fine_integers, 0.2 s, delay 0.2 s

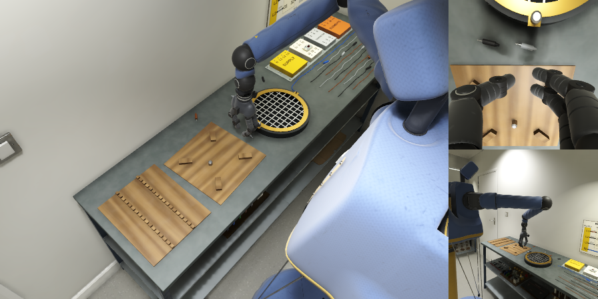R 637 -264 95, 0 0 -100, -100 3 0, 26, tips 0 -25 177, 15 24 178, -15 24 178. Camera 45 555 1233, 40 -47 -79, -76 -65 0
63712,-26399,9461,21861,-22523,-42,2607,0,-2479,17675,1517,2391,17819,-1517,2365,17826

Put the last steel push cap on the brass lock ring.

65034,-16979,9392,21887,-22528,-81,2628,0,-2511,17684,1517,2459,17777,-1517,2297,17837
